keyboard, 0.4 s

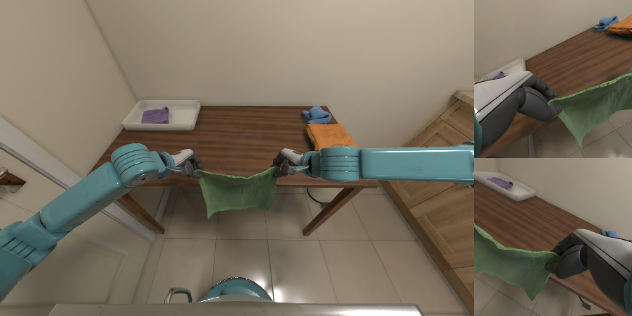R 127 430 308, -34 94 -1, 0 1 100, 0, tips 16 42 123, 21 56 125, 4 54 123. L -127 430 307, 34 94 0, 1 0 -100, 0, tips 17 -41 123, 21 -56 124, 4 -54 123. Base. Head 0 49. Camera 1351, 0 75 66, 100 0 0

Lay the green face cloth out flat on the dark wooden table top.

R> f33 w10 L> f33 w10
